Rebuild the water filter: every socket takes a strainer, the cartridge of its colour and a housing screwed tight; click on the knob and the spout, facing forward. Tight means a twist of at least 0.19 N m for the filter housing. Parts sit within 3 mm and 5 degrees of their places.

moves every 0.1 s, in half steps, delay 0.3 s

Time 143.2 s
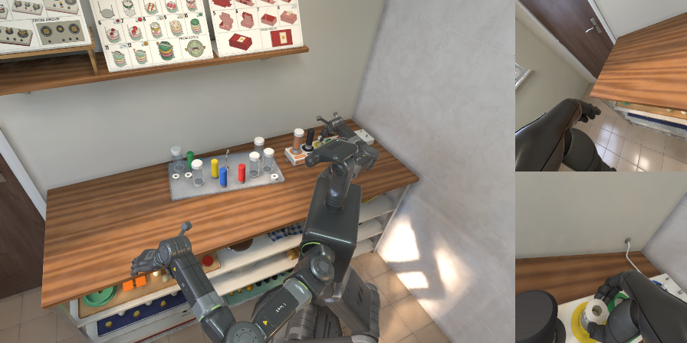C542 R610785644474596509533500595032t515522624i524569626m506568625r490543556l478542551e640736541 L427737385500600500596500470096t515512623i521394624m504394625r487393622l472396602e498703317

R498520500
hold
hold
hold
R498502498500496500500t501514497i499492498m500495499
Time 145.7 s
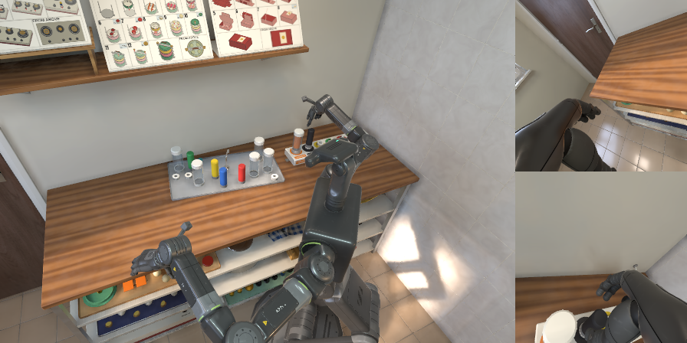C542 R580747630478597505520500598053t515513624i524580625m506581625r490540566l478539559e636724547 L427737385500600500596500470096t515512623i521394624m504394625r487393622l472396602e498703317

R363518442499492494500e427482541
R364522440497492493500e415482540
R366522441497494493500
R366522441499494494500
R365522443499494494500
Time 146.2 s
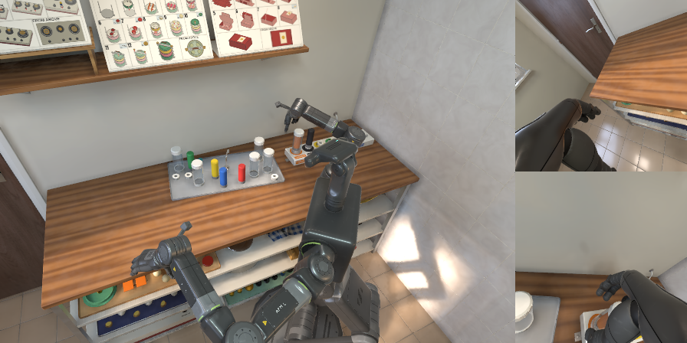C542 R550747617483598503515500599053t515513624i524580625m506581625r490540566l478539560e621720557 L427737385500600500595500470096t515512623i521394624m504394625r487393622l472396602e498703317

R367522443499492494500
R366522441499492494500
R366522441499494494500e372488504
R367522443499494494500e368486493
R367520443499494494500
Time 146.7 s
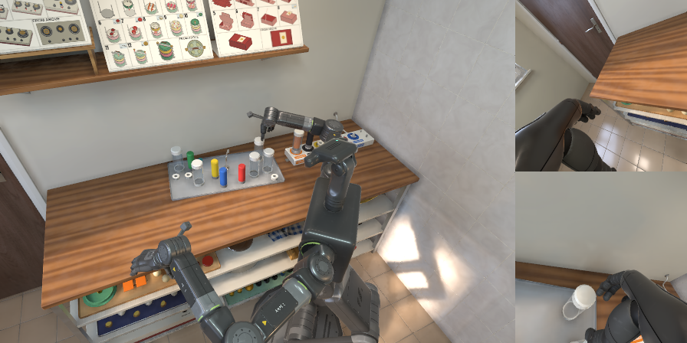C542 R514754601489599501509500600053t515513624i524580625m506581625r490540566l478539560e595717564 L427737385500600500596500470096t515512623i521394624m504394625r487393622l472396602e498703317

R368522441499492494500
R368522439501492494500
R372524442501494496500
R386532450501494496500
R405542458501496496500
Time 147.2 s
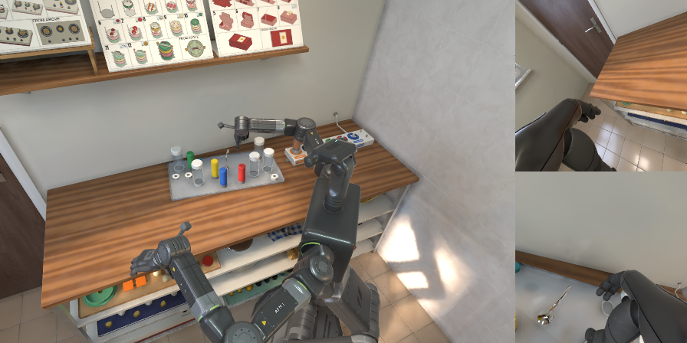C542 R481760587496600500503501600053t515513624i524580625m506581625r490540566l478539560e562715561 L426738385500600500596500470096t515512623i521394624m504394625r487393622l472396602e498703317

R437544471500496498500
R463536481
R485520495
R496506499
hold
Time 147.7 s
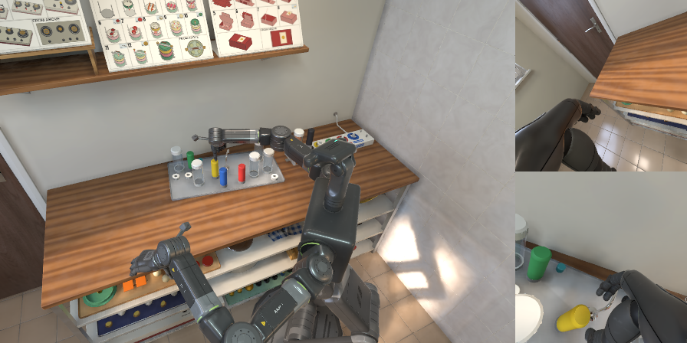C542 R454769574500600500499500600053t515513624i524580625m506581625r490540566l478539560e535719547 L426738385500600500596500470096t515512623i521394624m504394625r487393622l472396602e498703317

hold
hold
hold
R504498501
R508498502e503492503
R508498502
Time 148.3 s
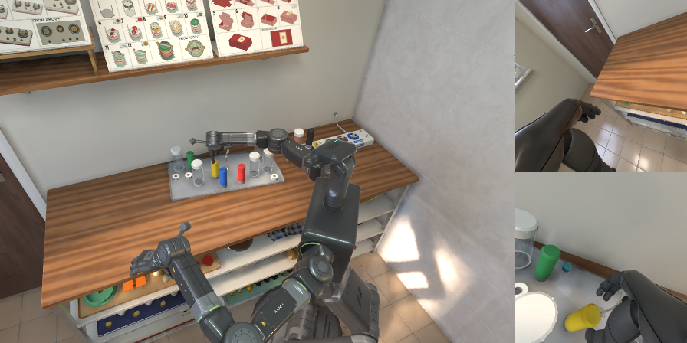C542 R452772574499600500498500600053t515513624i524580625m506581625r490540566l478539560e533720546 L426738385500600500595500470096t515512623i521394624m504394625r487393622l472396602e498703317

R506498501500500500500
hold
hold
hold
R502508498
R502520498
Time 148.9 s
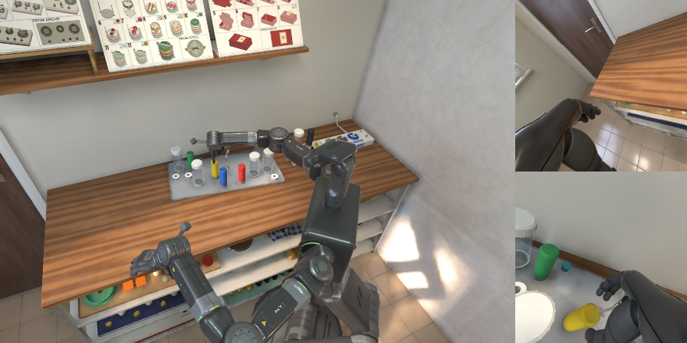C542 R453772574500600500498500600053t515513624i524580625m506581625r490540566l478539560e533719546 L426738385500600500595500470096t515512623i521394624m504394625r487393622l472396602e498703317

R504530499
R504530501
R504528501
R502522500
R502514498
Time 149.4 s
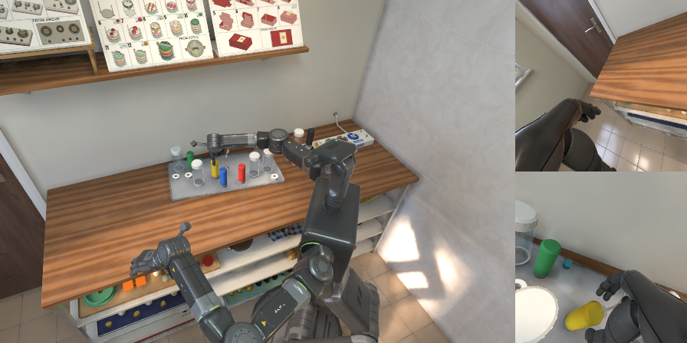C542 R453777574500600500498500600053t515513624i524580625m506581625r490540566l478539560e533721546 L426738385500600500595500470096t515512623i521394624m504394625r487393622l472396602e498703317

hold
hold
hold
Rt500505500i500495500m500495500
hold
Rt500505500i500495500m500495500
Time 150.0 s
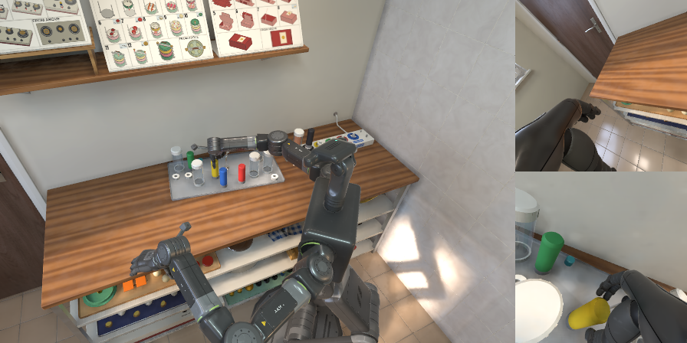C542 R453781574500600500498500600053t515513624i524580625m506581625r490540566l478539560e533724546 L426738385500600500595500470096t515512623i521394624m504394625r487393622l472396602e498703317

Rt500504500i500495500m500496500
Rt500504500i500495500m500496500
Rt500504500i500495500m500496500
Rt500504500i500495500m500496500
Rt499500500i500499500m500496500
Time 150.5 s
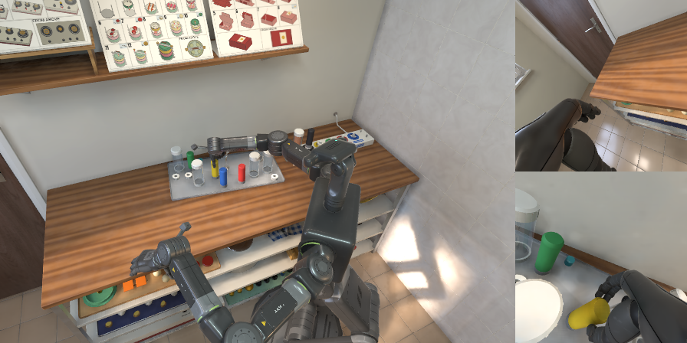C542 R453781574500600500498500600040t515519625i524573625m506574625r490540566l478539560e533724546 L426738385500600500595500470096t515512623i521394624m504394625r487393622l472396602e498703317

Rm500496501
Rt500502499i499498499m501500500
Rt501511498i499494499m500498499r500500499l501500499
Rt502519496i499491498m500494497r500500497l501500497
Rt502524494i499488497m500490496
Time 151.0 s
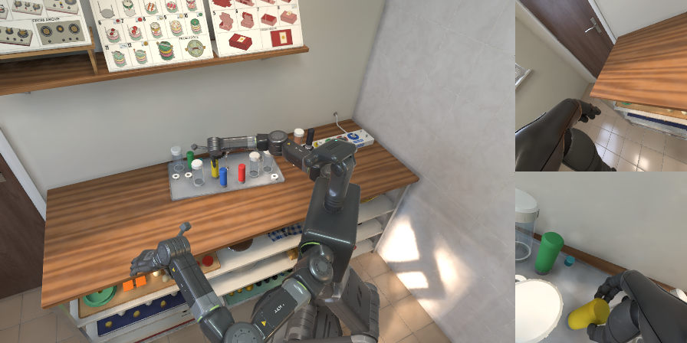C542 R453781574500600500498500600035t515520625i524571626m506569626r490540566l478539560e533724546 L426738385500600500595500470096t515512623i521394624m504394625r487393622l472396602e498703317

Rt502522494r500500497l501500497
R502484500i498487497r500500497l501501497
R502460500r500500497
R507426504r500500497l500500498
R517396506r500500497l500500498
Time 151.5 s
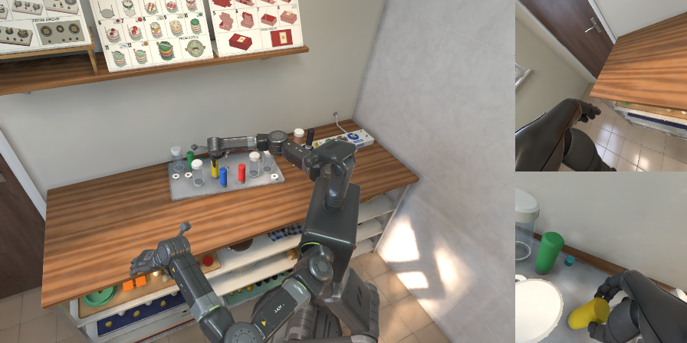C542 R453781574500600500498500600031t515523624i524570625m507569625r490540562l479539556e533724546 L426738385500600500595500470096t515512623i521394624m504394625r487393622l472396602e498703317

R532376513e524442520
R545364518e540436523
R564372527r500501498l500501499e555444529
R581382533e569452532
R603414544
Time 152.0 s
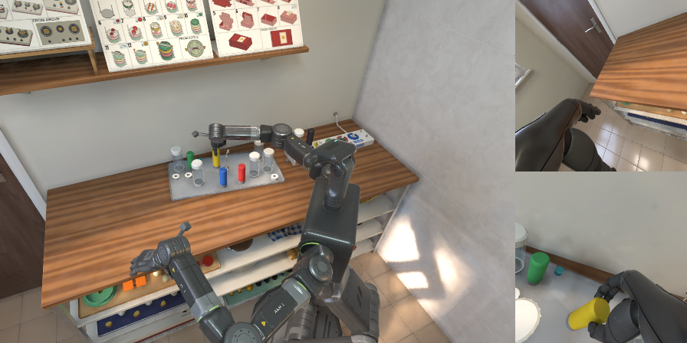C542 R457759576499600500498500600031t515523624i524570626m507569625r490540558l479540553e537715549 L426738385500600500595500470096t515512623i521394624m504394625r487393622l472396602e498703317

R621444552500500498500r499501499l500501499
R633460557
R637472558
R639472558r500502499
R637470558
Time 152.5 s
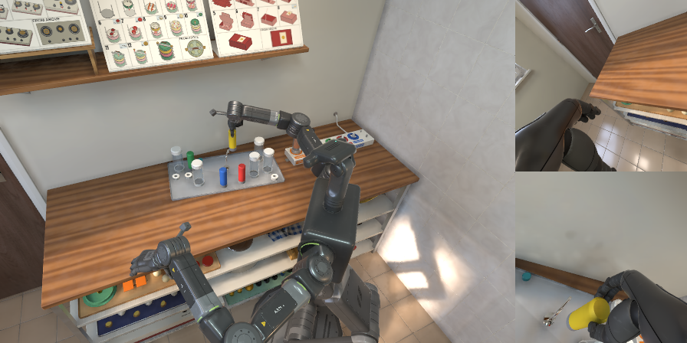C542 R480737586499600500498500600031t515523624i524570626m507569625r490541556l478541551e556706558 L426738385500600500595500470096t515512623i521394624m504394625r487393622l472396602e498703317

R637470558
R635470555
R635472555
R633470557
R635470557
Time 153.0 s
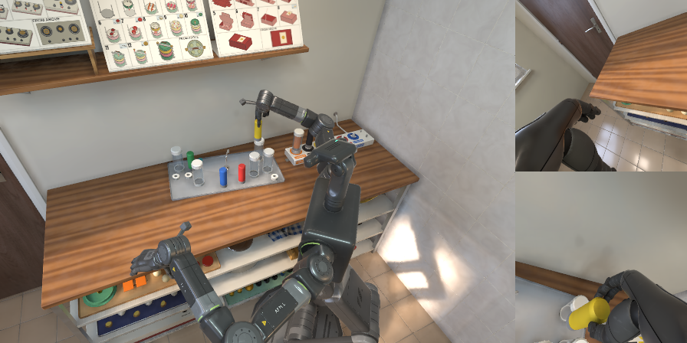C542 R514730601500600500498500600031t515523624i524570626m507569625r490543556l478541551e585710565 L427737385500600500595500470096t515512623i521394624m504394625r487393622l472396602e498703317

R635470557
R635474555
R637476558
R635482557
R633490555
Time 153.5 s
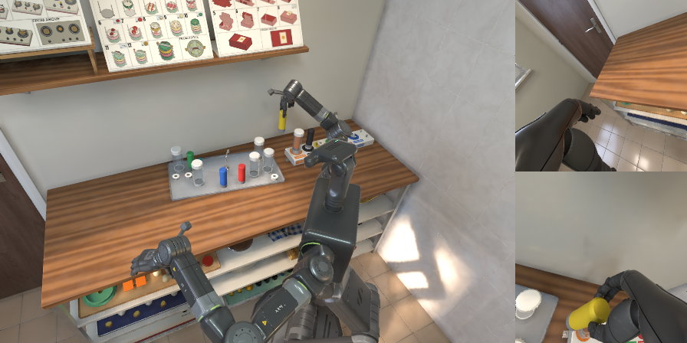C542 R544725614500600500498500600031t515523624i524570626m507569625r490543556l478541551e606716562 L427737385500600500595500470096t515512623i521394624m504394625r487393622l472396602e498703317

R635498555e532524487 Le500500498
R635506557
R629522556
R625540553t503521495
R603568542
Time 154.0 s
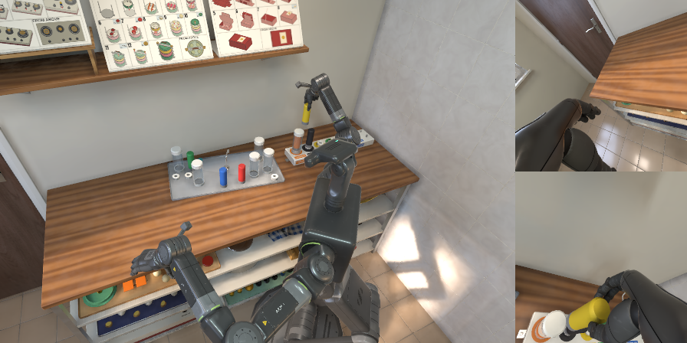C542 R581722631499600500498500600031t515523624i524570626m507569625r490543556l478541551e618722558 L427737385500600500595500470096t515512623i521394624m504394625r487393622l472396602e498703317

R577602532e541540472
R549622521e542548467
R532622513e535546471
R517600508
R506574501
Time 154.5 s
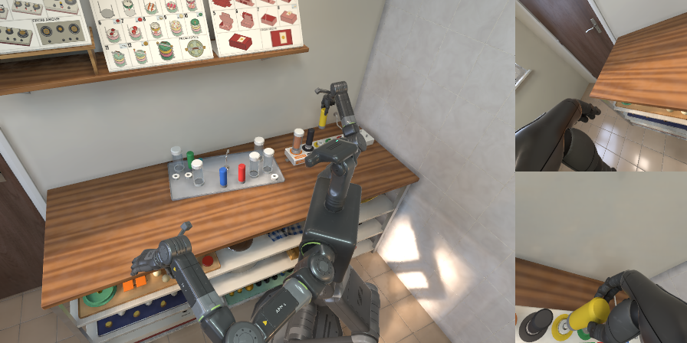C542 R607739642500600499498501600031t516523624i524570626m507568625r490543556l478541551e626727554 L427737385500600500595500470096t515512623i521394624m504394625r487393622l472396602e498703317

R498542500
R496516499
R496502499
hold
hold
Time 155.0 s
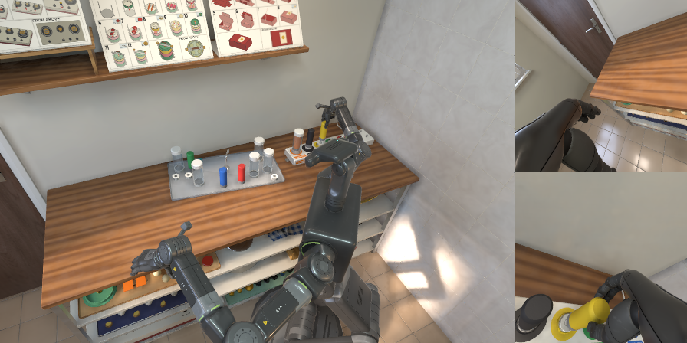C542 R611759644500600500498500600031t516523624i524570626m507568625r490543556l478541551e632736548 L427737385500600500595500470096t515512623i521394624m504394625r487393622l472396602e498703317

hold
hold
R497494497
R493494496
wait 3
R498506500
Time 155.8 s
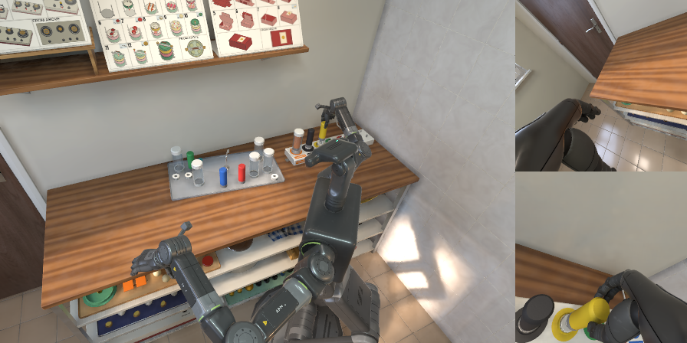C542 R610759644500600500498500600031t516523624i524570626m507568625r490543556l478541551e632736548 L427737385500600500595500470096t515512623i521394624m504394625r487393622l472396602e498703317

R498516500500500502500
R498522498
R498520498500500502500
R498520498500500502500
R500518498
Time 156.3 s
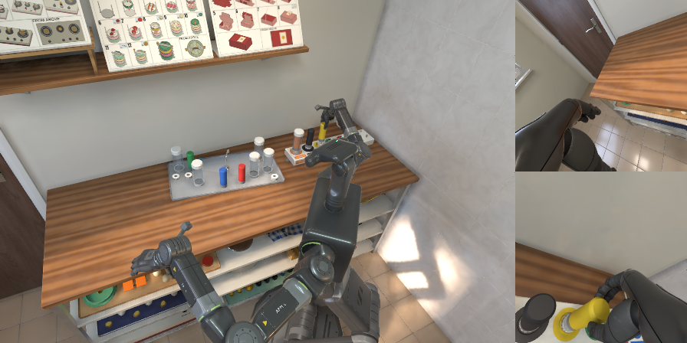C542 R610762644499600500498500600031t516523624i524570626m507568625r490543556l478541551e632736548 L427737385500600500595500470096t515512623i521394624m504394625r487393622l472396602e498703317

R500510498500500502500
R498502500
hold
hold
hold
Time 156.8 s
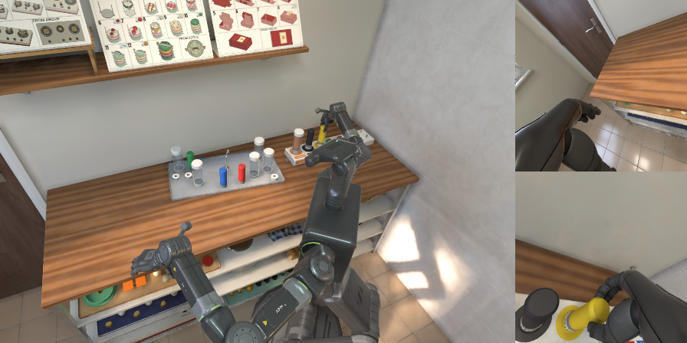C542 R611766644497600499498501600031t516523624i524570626m507568625r490543556l478541551e633738547 L427737385500600500595500470096t515512623i521394624m504394625r487393622l472396602e498703317

R496496499502496500500t500511498i499494499m499495499
R496496499502494500500t499500500i500499500m500499500
R498496498500492500500t500499500i500501500m500501500
R498498498500492500500t500499500i500502500m501502500
R498498498500492500500t501499500i500502500m500502500
R498494498500494500500t500498500i500503500m500503500
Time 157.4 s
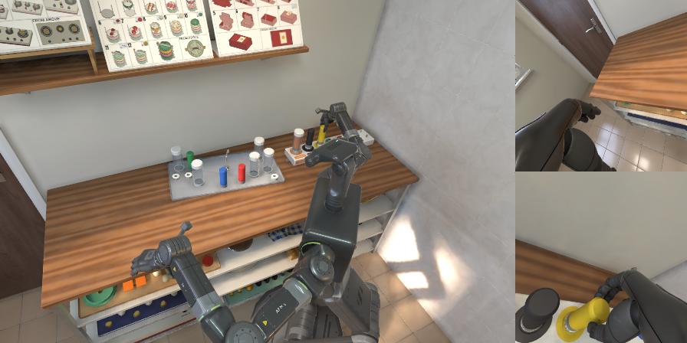C542 R610766644497600500496500600033t515522625i524570626m506569625r490543556l478541551e633738547 L427737385500600500595500470096t515512623i521394624m504394625r487393622l472396602e498703317

R497474497t500493500i500508500m500508500r500498504l500500502
R491448496500496498500t500488500i500512500m500513500l500499503e489488514
R468424487500494498500t500486500i499514500m500515500r500498507l501498506
R440414474500490500500r500500504
R405430458500484500500r500500504l500500503
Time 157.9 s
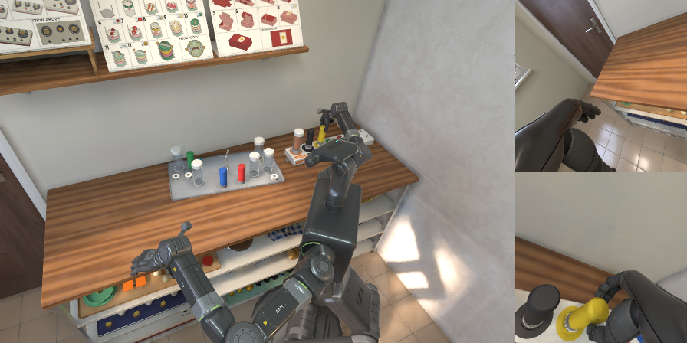C542 R610765644497600499490500600042t516518625i524575626m507574625r490543557l478541551e633738547 L427737385500600500596500470096t515512623i521394624m504394625r487393622l472396602e498703317

R379454446500478500500m500502500l500500502
R364476439498476498500r500500502
R363484436498474498500e483496513
R361488436498474500500r500499501l500500501e478494516
R362492438500474502500r500499501e475486519
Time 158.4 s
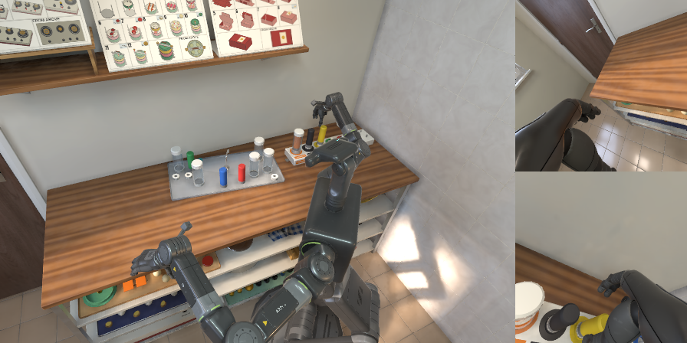C542 R597749638497600500482500598070t515504625i523589626m507589625r490541564l478540557e631734549 L427737385500600500595500470096t515512623i521394624m504394625r487393622l472396602e498703317

R362498438500476500500e473480521
R361504436500476500500e466478523
R363506436500474500500
R364506439500474502500
R362510438500474500500
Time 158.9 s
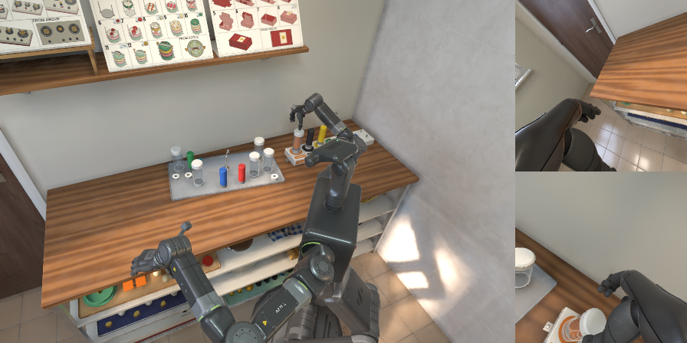C542 R561746621499600499459500591071t515504625i523589626m507589625r490540566l478539559e626731553 L427737385500600500595500470096t515512623i521394624m504394625r487393622l472396602e498703317

R363508436500476500500
R363508436500476500500
R367508437500476502500
R364508439500474502500
R366508439500476500500
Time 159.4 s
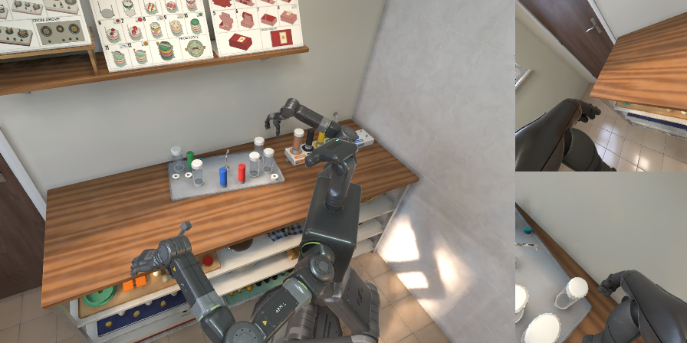C542 R527749605500600500441500581071t515504625i523589626m507589625r490540566l478539559e613722560 L427737385500600500595500470096t515512623i521394624m504394625r487393622l472396602e498703317

R365506437500476500500
R365506437502476500500e393458500
R367506437502476502500e387460493
R366506439502476502500
R366506439500474502500
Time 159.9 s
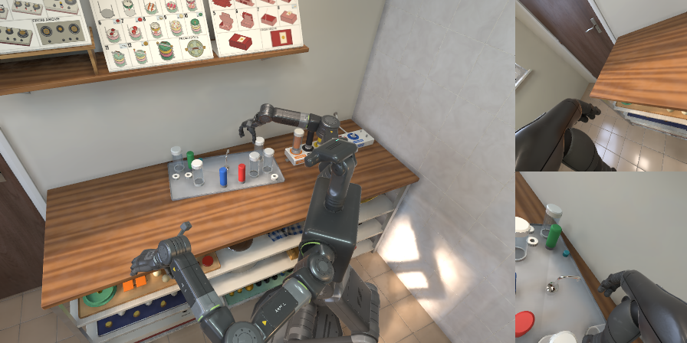C542 R493751589500600499425501566071t515504625i523589626m507589625r490540566l478539559e590711564 L427737385500600500596500470096t515512623i521394624m504394625r487393622l472396602e498703317

R368508439502474500500
R368506439502476502500
R370510440502476502500e375502447
R383522445502478502500
R402536453502482502500
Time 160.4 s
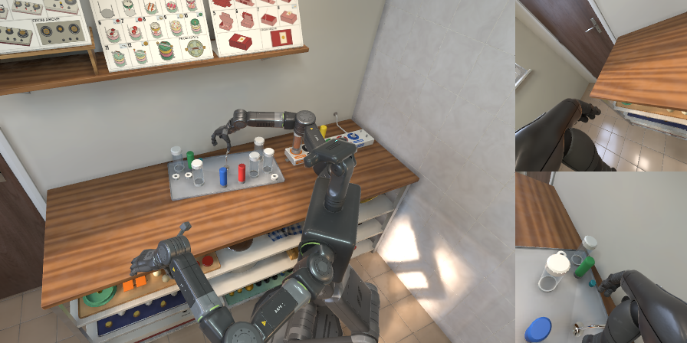C542 R460754574501600499413501549071t515504625i523589626m507589625r490540566l478539559e560704560 L426738385500600500595500470096t515512623i521394624m504394625r487393622l472396602e498703317

R435542471502488502500
R462536485
R486520497502498502500
hold
R503498503500500500500
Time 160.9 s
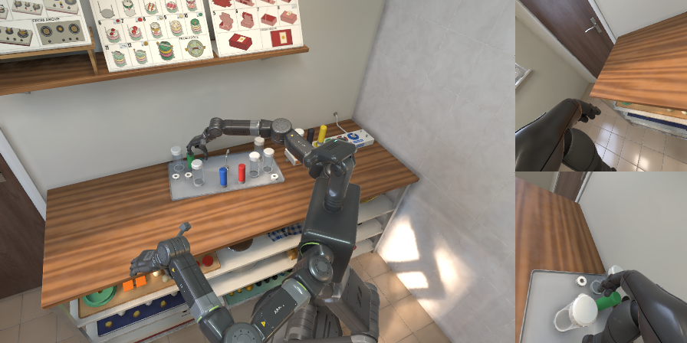C542 R433761561500600500406500533071t515504625i523589626m507589625r490540566l478539559e535708546 L426738385500600500596500470096t515512623i521394624m504394625r487393622l472396602e498703317

hold
hold
hold
hold
hold
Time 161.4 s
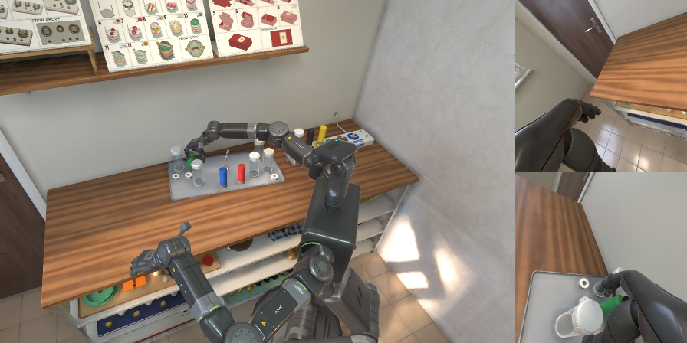C542 R431764560500600500405500532071t515504625i523589626m507589625r490540566l478539559e532710545 L427737385500600500596500470096t515512623i521394624m504394625r487393622l472396602e498703316

R506498501
R508498502
hold
hold
hold
R502514500
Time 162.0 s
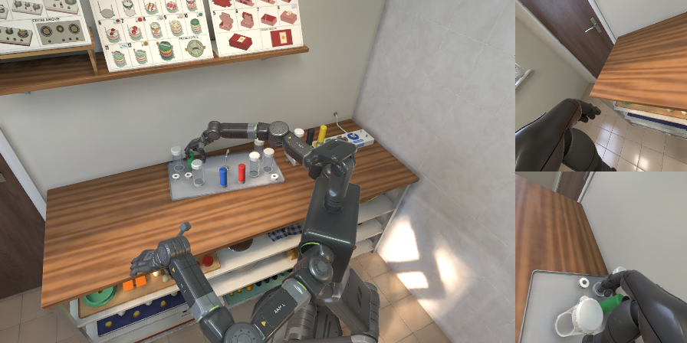C542 R432764560500600500405500533071t515504625i523589626m507589625r490540566l478539559e533710545 L426738385500600500595500470096t515512623i521394624m504394625r487393622l472396602e498703317

R500528500
R500538500
R500532500
R502520500
hold
hold
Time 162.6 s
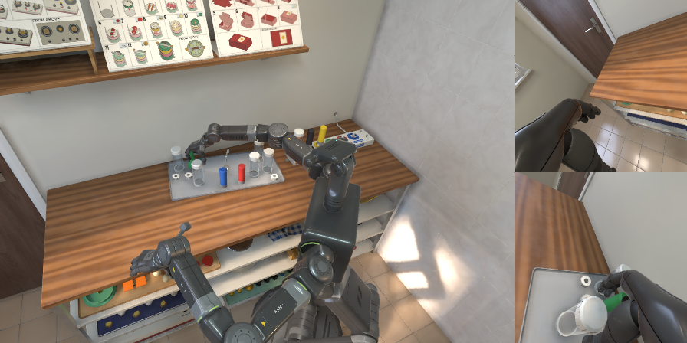C542 R431769560500600500405500532071t515504625i523589626m507589625r490540566l478539559e533713545 L426738385500600500595500470096t515512623i521394624m504394625r487393622l472396602e498703317

hold
Rt500504500i500497500m500495500
hold
Rt499504500m500495500
Rt499504500i500497500m500495500
Rm500495500
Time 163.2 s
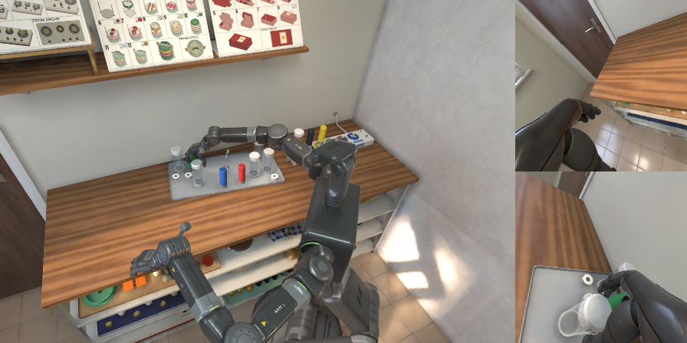C542 R431772561500600500405500532069t516504625i523589626m507588625r490540566l478539559e532714545 L426738385500600500595500470096t515512623i521394624m504394625r487393622l472396602e498703317

Rt500503500i500497500m500495500
Rt500504500i500497500m500495500
Ri500497500m500499500
Rt500499500i500496500
Ri500496500
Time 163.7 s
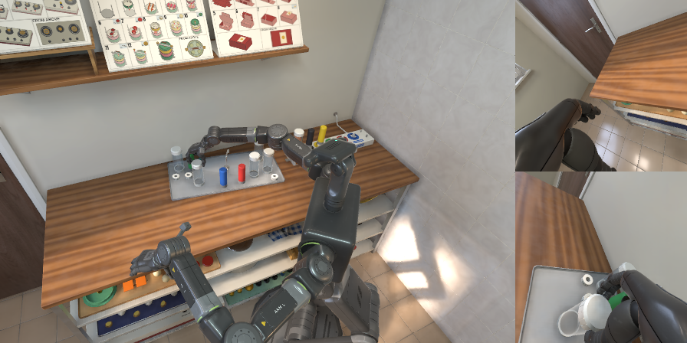C542 R431772561500600500405500532057t515510625i523584626m507580625r490540566l478539559e532714545 L426738385500600500595500470096t515512623i521394624m504394625r487393622l472396602e498703317

Ri500495500
Ri500495500
Rt501511499i500496499m500495499r500500499
Rt502523497i499492498m500490497r500500497l501500498
Rt502531494i499487497m499487496
Rr500500497l501501497
R508486502500498500500t502530494i499484497m500485496r500500497
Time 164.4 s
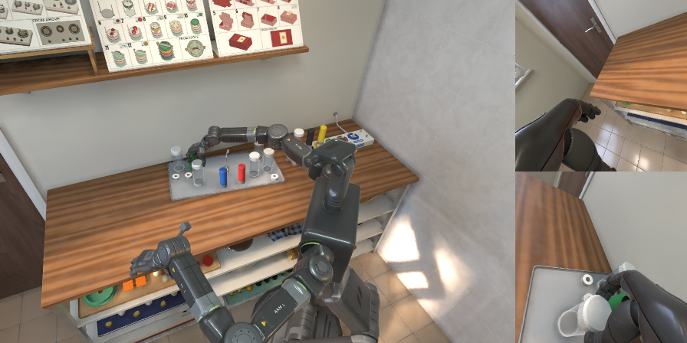C542 R431772561500600500405500532055t515509625i523577626m506579625r490540566l478539559e532714545 L426738385500600500595500470096t515512623i521394624m504394625r487393622l472396602e498703317

R517464506r500500497l500500498
R533436516500496500500r500500497l500500498e532466522
R553414526500494500500e552456532
R574402537500490500500r500501497l500501498e573456539
R591398543500488502500
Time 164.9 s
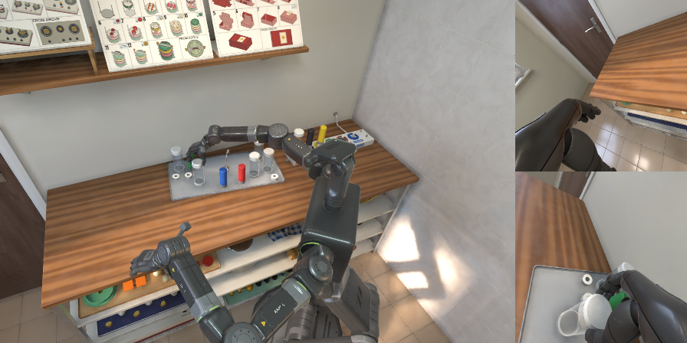C542 R432771561500600500405500532050t515512624i524578625m506577625r490540561l479540556e534713546 L426738385500600500595500470096t515512623i521394624m504394625r487393622l472396602e498703317

R600402549500486500500
R603402550498486500500r500501499l500501498
R603404550498486498500
R603404550498486498500
R598408547500486500500r499501499e567482513
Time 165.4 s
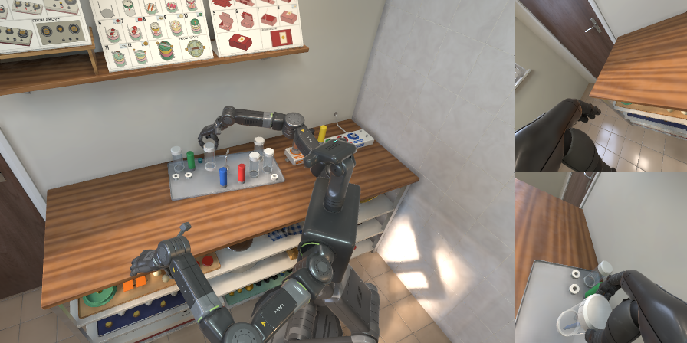C542 R448749569499600501403499525050t515512624i524577625m507577625r490541557l478541553e552704556 L427738385500600500595500470096t515512623i521394624m504394625r487393622l472396602e498703317

R591414543500488500500
R576430536500490500500
R555448527498492498500
R533468516
hold
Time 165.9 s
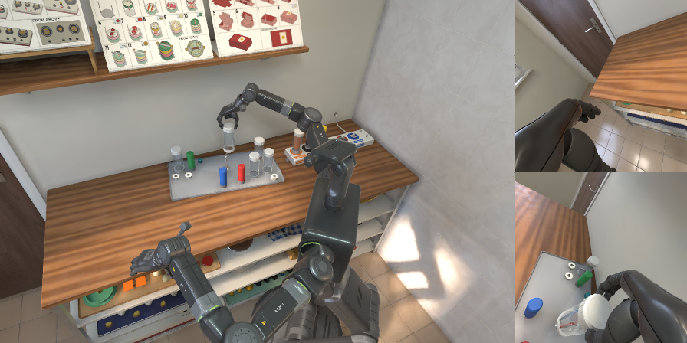C542 R474725583499600501401499513050t515512624i524577625m507577625r490542556l478542551e570700561 L427737385500600500595500470096t515512623i521394624m504394625r487393622l472396602e498703317

R504494499500500500500
hold
R502496498
hold
hold
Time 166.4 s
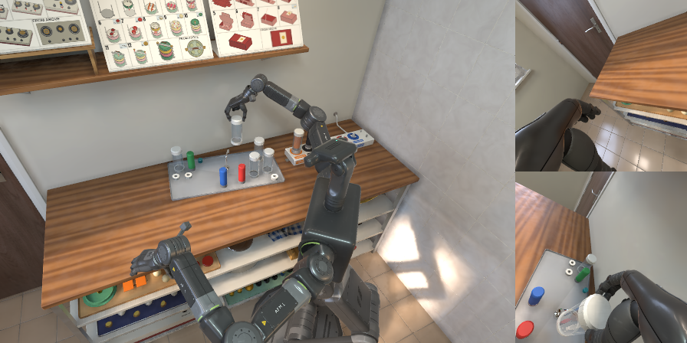C542 R482718587500600500400500509050t515512624i524577625m507577625r490542556l478542551e573699562 L427738385500600500595500470096t515512623i521394624m504394625r487393622l472396602e498703317

R501496496
hold
R501496496
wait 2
B497497498
B489489493
B479478486
